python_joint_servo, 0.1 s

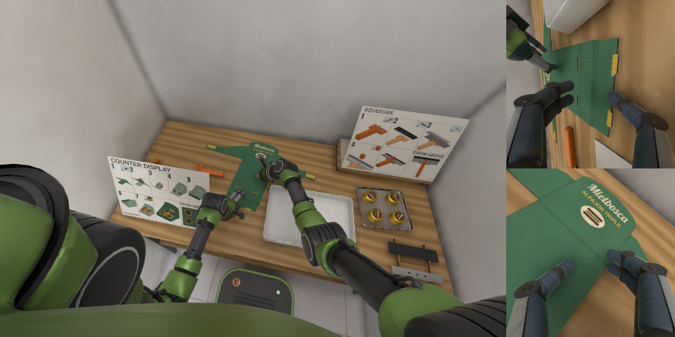R joints -23 25 50 37 -57 41, 654 63 31, 64 15 -75, 56 -76 33, 48, tips 0 -34 146, 12 31 147, -12 31 147. L joints -3 -17 102 7 -79 -15, 452 152 38, 69 -28 -67, -65 15 -74, 49, tips 0 34 145, 12 -32 147, -12 -32 147. Torso joints 751. Base. Head 12 58. Camera 96 14 923, 52 11 -85, 21 -98 0
right.servo_j([-0.396, 0.428, 0.877, 0.649, -0.992, 0.711])
right.gripper.move(0.048)
right.move_thumb(0.000, -0.034, 0.146)
right.move_index(0.012, 0.031, 0.147)
right.move_middle(-0.012, 0.031, 0.147)
left.servo_j([-0.060, -0.295, 1.788, 0.119, -1.378, -0.266])
left.gripper.move(0.049)
left.move_thumb(0.000, 0.034, 0.145)
left.move_index(0.012, -0.032, 0.147)
left.move_middle(-0.012, -0.032, 0.147)
torso.move(0.751)
base.move(0.000, 0.000, 0.000)
head.move(0.207, 1.011)

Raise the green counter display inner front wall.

right.servo_j([-0.401, 0.434, 0.849, 0.642, -0.985, 0.710])
right.gripper.move(0.063)
right.move_thumb(0.000, -0.049, 0.147)
right.move_index(0.012, 0.032, 0.147)
right.move_middle(-0.012, 0.032, 0.147)
left.servo_j([-0.059, -0.287, 1.790, 0.121, -1.376, -0.267])
left.gripper.move(0.051)
left.move_thumb(0.000, 0.036, 0.146)
